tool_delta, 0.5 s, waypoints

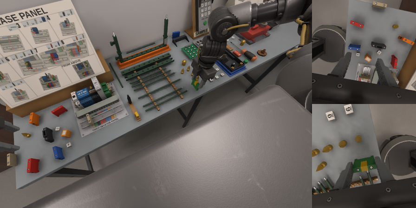R 207 538 422, 0 100 0, 43 0 -90, 49. L -441 415 108, 0 100 -1, -44 1 90, 57. Base. Camera 1390, 0 88 48, 100 0 0

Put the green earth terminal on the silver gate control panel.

R433499411500500536487 L500500500 B500500500
